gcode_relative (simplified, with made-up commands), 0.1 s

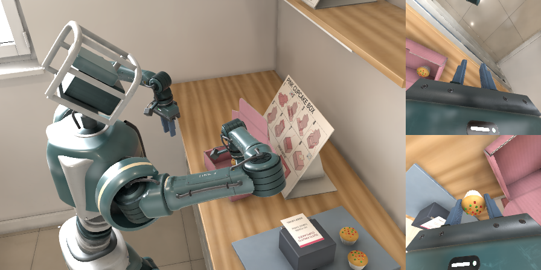R 448 -149 124, 21 -13 -97, 50 87 -1, 48. L 354 240 157, 5 1 -100, -17 99 0, 30. Base. Camera -154 -966 984, 40 74 -55, 86 -51 -7

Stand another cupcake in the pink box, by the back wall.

T1 G91 G1 X16.0 Y22.6 Z-0.4 A0.0 B0.0 C3.8 S47.5
